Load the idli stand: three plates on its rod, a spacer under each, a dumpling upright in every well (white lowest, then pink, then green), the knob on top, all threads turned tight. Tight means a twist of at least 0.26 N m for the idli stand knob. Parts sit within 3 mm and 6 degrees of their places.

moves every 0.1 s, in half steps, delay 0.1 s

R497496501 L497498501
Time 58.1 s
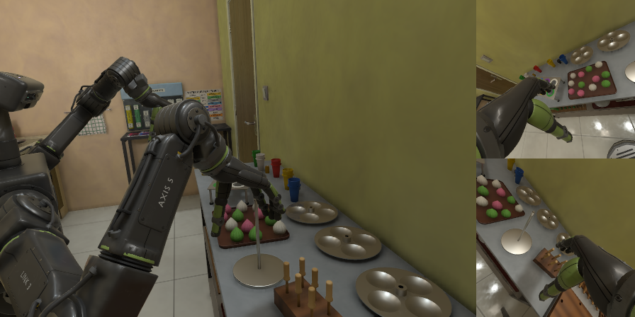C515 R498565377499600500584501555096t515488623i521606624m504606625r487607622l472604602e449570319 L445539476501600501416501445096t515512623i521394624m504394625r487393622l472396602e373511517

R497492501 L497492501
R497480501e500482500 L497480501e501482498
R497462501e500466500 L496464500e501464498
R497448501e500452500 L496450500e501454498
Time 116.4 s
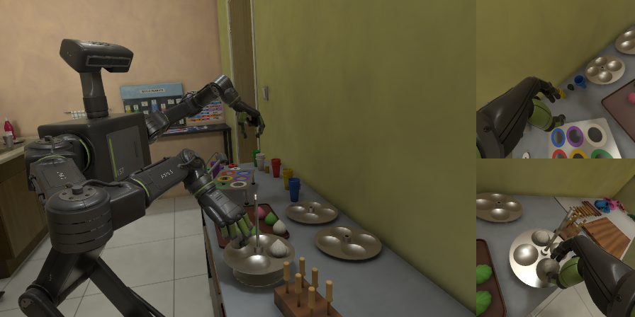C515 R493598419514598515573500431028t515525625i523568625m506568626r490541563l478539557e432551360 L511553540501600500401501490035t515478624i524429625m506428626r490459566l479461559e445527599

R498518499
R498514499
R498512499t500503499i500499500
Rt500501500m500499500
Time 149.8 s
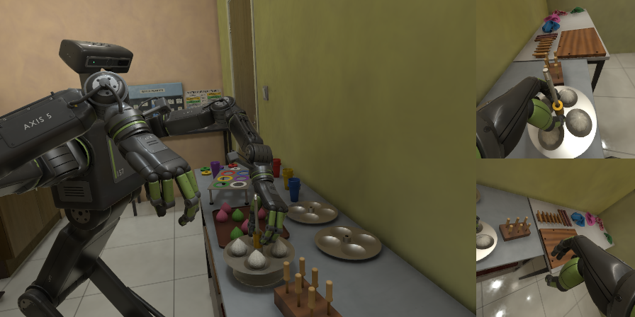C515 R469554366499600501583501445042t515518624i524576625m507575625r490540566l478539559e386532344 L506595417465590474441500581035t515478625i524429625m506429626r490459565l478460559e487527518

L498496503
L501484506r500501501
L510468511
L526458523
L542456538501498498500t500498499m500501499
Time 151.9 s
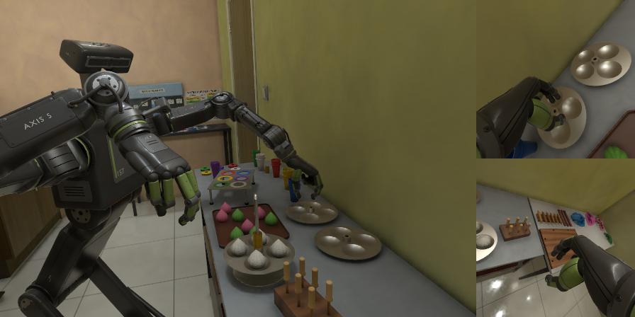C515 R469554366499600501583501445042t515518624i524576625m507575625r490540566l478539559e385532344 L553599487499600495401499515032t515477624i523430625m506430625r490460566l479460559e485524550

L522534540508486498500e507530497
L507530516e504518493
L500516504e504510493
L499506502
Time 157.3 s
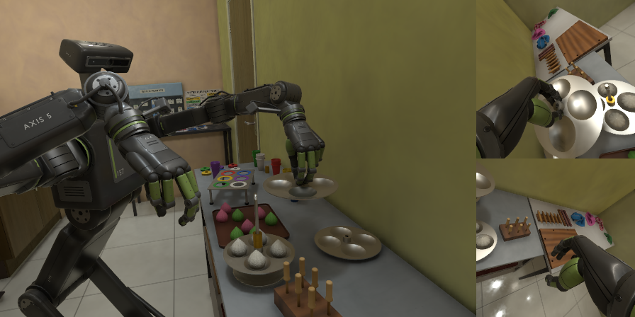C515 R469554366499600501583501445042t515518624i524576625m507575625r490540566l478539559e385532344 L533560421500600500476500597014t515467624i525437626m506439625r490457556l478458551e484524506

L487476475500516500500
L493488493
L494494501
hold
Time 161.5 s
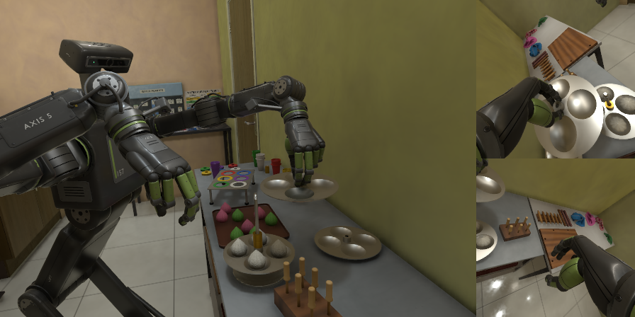C515 R469554366499600501583501445042t515518624i524576625m507575625r490540566l478539559e386532344 L532559416500600502486498599014t515467624i523437626m506439625r490457556l478458551e477524490

hold
Lt500484495i499511496m500505498
hold
hold
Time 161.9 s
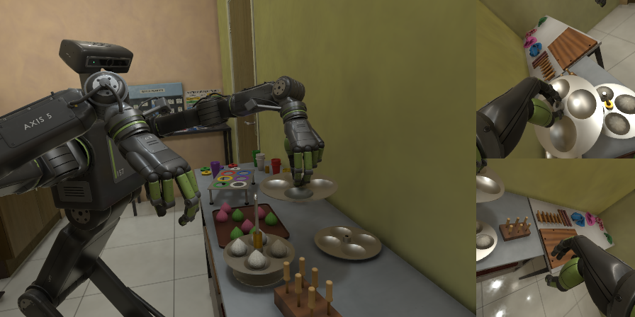C515 R469554366499600501583501445042t515518624i524576625m507575625r490540566l478539559e386532344 L531559417500600502485498599014t515467624i524437626m506439625r490457556l478458551e478524492

L479494503
L462492504497498501500
L443490509t504484495i498509497m500506497e527482574
L425490510497498501500e518476568
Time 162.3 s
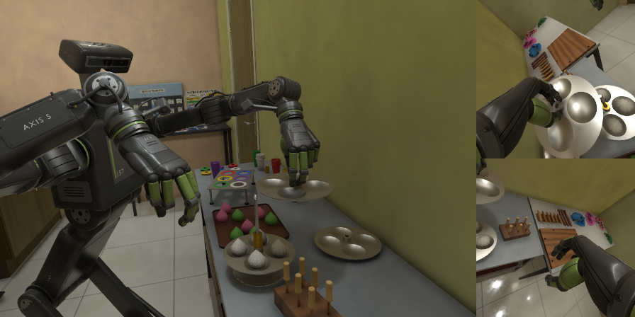C515 R469554366499600501583501445042t515518624i524576625m507575625r490540566l478539559e385532344 L528559416500600502485498599014t512467624i524438625m506439625r490457556l478458551e481524499

L415490508e509476560
L412492504497498501500e505476545
L431494504e502480527
L456498503e499490516
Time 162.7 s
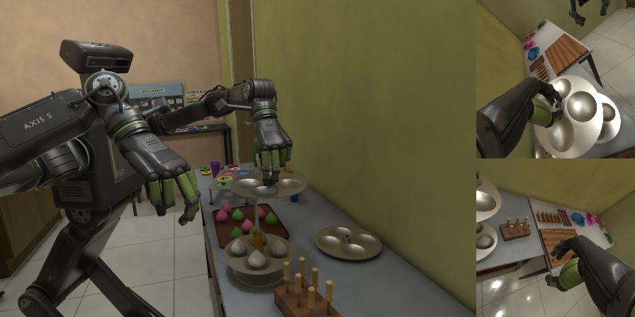C515 R469554366499600501583501445042t515518624i524576625m507575625r490540566l478539559e385532344 L511557417501600500483500599014t513467624i524438625m506439624r490457556l478458551e484518513

L479502503e501498503
L492508505e502504501
L498510503t504484495m500506498e501506498
L498510503
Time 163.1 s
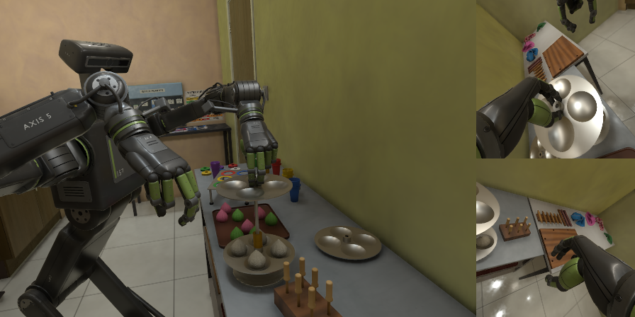C515 R469554366499600501583501445042t515518624i524576625m507575625r490540566l478539559e386532344 L506559417500600499483501599014t514467624i524438625m506439624r490457556l478458551e484517515

L496510502
L498508503
L498506503
hold
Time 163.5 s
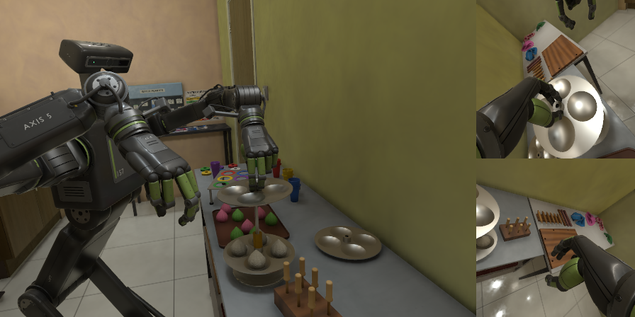C515 R469554366499600501583501445042t515518624i524576625m507575625r490540566l478539559e386532344 L506561417500600499483501599014t514467624i524438625m506439625r490457556l478458551e485518515

hold
hold
hold
L499508502t504485495m500505498
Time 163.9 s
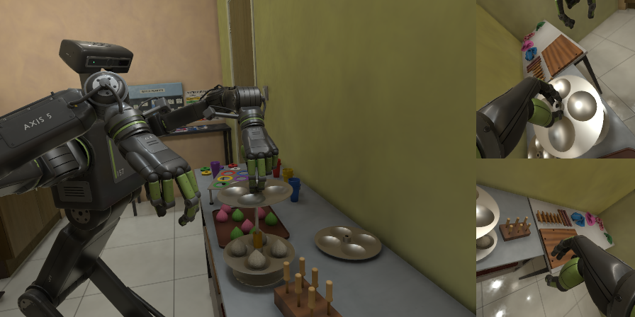C515 R469554366499600501583501445042t515518624i524576625m507575625r490540566l478539559e385532344 L506562417500600499483501599014t514467624i524438625m506439625r490457556l478458551e485518516

L501524503498500503500t504488497i498508498m500504499
L501540503497500512500t503490497i498507498m500503499
L502550504496500521500t503492498i498506498m500502499
L503558502495500527500t502492498
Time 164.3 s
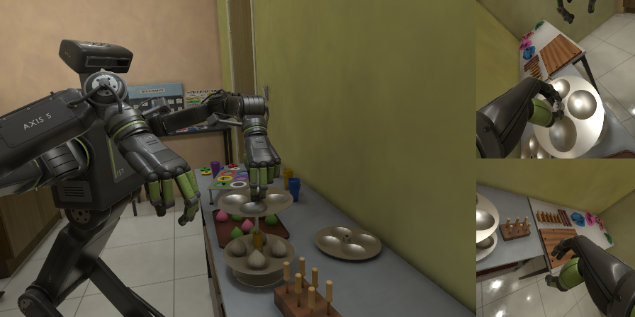C515 R469554366499600501583501445042t515518624i524576625m507575625r490540566l478539559e385532344 L506568417494600498483501599015t516468624i524437626m506439625r490457556l478458551e486522516

L503560502495500530500t501493498i499505498m500501499e506560490
L501556503495500523500m500501500r499500501e505548489
L498548503497500512500t501493498l501501501
L498536503i499505499r500501501
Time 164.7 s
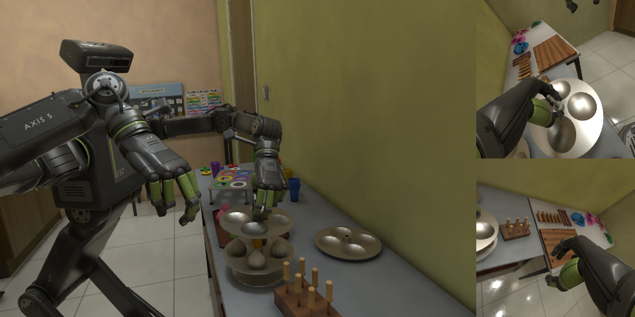C515 R469554366499600501583501445042t515518624i524576625m507575625r490540566l478539559e385532344 L506581417476597495483501599016t515468625i524437625m506438625r490457556l478458551e488534515

L498522503t501494499r500501501l501501501
L498508503l500500501
Lr500500501
Li499504499
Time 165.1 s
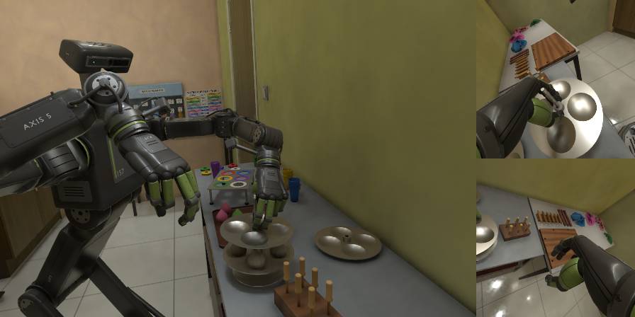C515 R469554366499600501583501445042t515518624i524576625m507575625r490540566l478539559e385532344 L506586417475597495483501599016t515469625i524437626m506438625r490458557l478459552e488538514

Lm500501500
Ll501500501
hold
L501496503
hold
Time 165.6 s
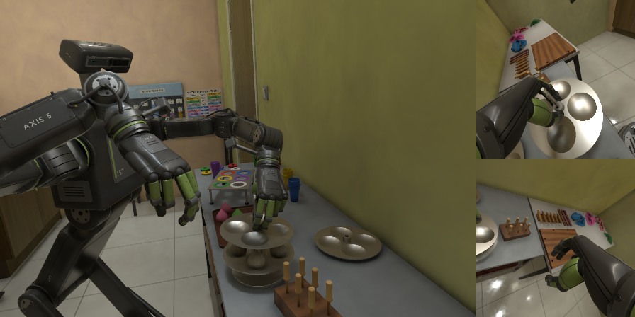C515 R469554366499600501583501445042t515518624i524576625m507575625r490540566l478539559e385532344 L506586417475597495483501599016t515468625i524437626m506438625r490458558l479459553e488538515

hold
L501494503t500495499i499504499
L501492503t500498500i500501500m500501500
Lt500501500i500499500m500499500
